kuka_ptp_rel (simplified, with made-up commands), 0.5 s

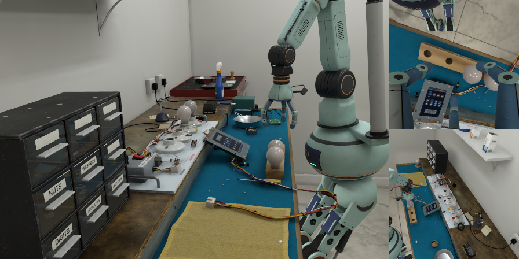R joints -26 -6 138 -5 41 -30, 252 122 1019, 0 0 -100, 51 86 0, 94, tips 0 -55 146, 48 28 146, -47 28 147. Torso joints 286. Base. Camera 732 1450 1385, -11 -96 -27, -99 13 -4

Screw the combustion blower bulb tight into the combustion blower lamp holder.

PTP_REL {A1 0.17, A2 -0.20, A3 0.16, A4 0.08, A5 -0.02, A6 -0.23}
SET_base({forward 33.7, left 56.2, turn_left -0.15})
